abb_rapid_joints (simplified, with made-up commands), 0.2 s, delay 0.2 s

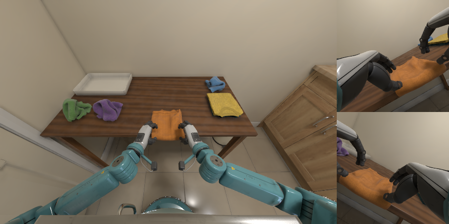R joints 22 36 -64 125 -36 -59 87, 438 -63 869, 52 33 -79, 84 0 55, 38, tips 15 20 125, 21 73 126, 4 73 125. L joints 11 31 -51 126 -34 -52 75, 437 66 868, 52 -32 -79, -84 0 -55, 39, tips 15 -20 124, 21 -74 126, 4 -74 125. Torso joints 301. Base. Head 0 49. Camera 149 0 1353, 66 0 -75, 0 -100 0
T_ROB_R: MoveAbsJ [22.1,36.4,-63.9,125.3,-35.7,-58.8,86.7], v10, fine, tool0;
T_ROB_R: g_MoveTo 38.2;
T_ROB_R: Set_thumb [15.0,19.9,124.6];
T_ROB_R: Set_index [21.2,73.0,125.7];
T_ROB_R: Set_middle [3.9,73.2,125.3];
T_ROB_L: MoveAbsJ [10.8,31.0,-51.1,125.6,-34.3,-52.1,75.4], v10, fine, tool0;
T_ROB_L: g_MoveTo 39.2;
T_ROB_L: Set_thumb [15.0,-20.0,124.4];
T_ROB_L: Set_index [21.0,-74.2,125.6];
T_ROB_L: Set_middle [3.9,-74.2,125.5];
Set_torso [300.8];
Set_base [0.0,0.0,0.0];
Set_head [0.0,48.7];

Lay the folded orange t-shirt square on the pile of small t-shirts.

T_ROB_R: MoveAbsJ [14.7,36.0,-64.2,120.0,-58.5,-52.2,98.4], v150, fine, tool0;
T_ROB_R: g_MoveTo 71.9;
T_ROB_R: Set_thumb [14.9,3.2,124.6];
T_ROB_R: Set_index [21.2,90.5,125.7];
T_ROB_R: Set_middle [3.8,90.6,125.3];
T_ROB_L: MoveAbsJ [1.5,29.2,-48.7,120.5,-58.6,-40.7,88.3], v200, fine, tool0;
T_ROB_L: g_MoveTo 72.8;
T_ROB_L: Set_thumb [14.9,-3.8,124.4];
T_ROB_L: Set_index [21.0,-90.4,125.7];
T_ROB_L: Set_middle [3.8,-90.4,125.6];
Set_head [0.1,48.7];
